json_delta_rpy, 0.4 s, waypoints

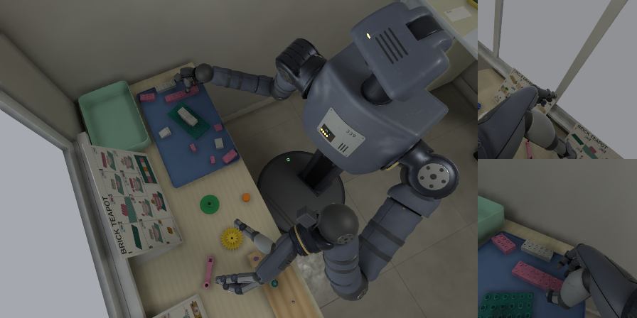R 251 -661 68, 33 -9 -94, -28 -96 0, 26, tips 15 19 124, 15 75 125, 6 44 74, -10 40 66, -21 40 59. L 552 50 542, 46 -75 -48, -84 -54 4, 96, tips 15 12 123, 21 -106 124, 4 -106 125, -13 -107 122, -28 -104 102. Base. Camera 558 85 1160, -23 -27 -93, -76 65 0

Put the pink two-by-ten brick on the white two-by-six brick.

{"right": {"position": {"x": -2.4, "y": -2.2, "z": -0.5}, "rotation": {"roll": 0.0, "pitch": -0.1, "yaw": -1.8}, "grip": 0.26, "thumb": {"thumb_x": 0.2, "thumb_y": -0.1, "thumb_z": 0.0}, "index": {"index_x": -0.1, "index_y": -0.2, "index_z": 0.0}, "middle": {"middle_x": -0.8, "middle_y": 0.2, "middle_z": -0.3}, "ring": {"ring_x": -0.1, "ring_y": 0.8, "ring_z": -0.9}, "little": {"little_x": 0.3, "little_y": 0.0, "little_z": 0.2}}, "left": {"position": {"x": -0.1, "y": 0.0, "z": 0.0}}}
